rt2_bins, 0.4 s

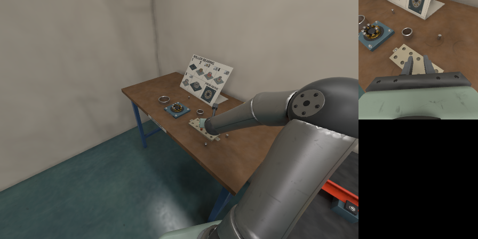R 566 -134 74, 76 -24 -60, -31 -95 0, 28. Base. Head -10 40. Camera 16 135 592, 75 -13 -64, -18 -98 0

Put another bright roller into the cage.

0 70 84 126 129 130 108 191 128 128 128 128 128
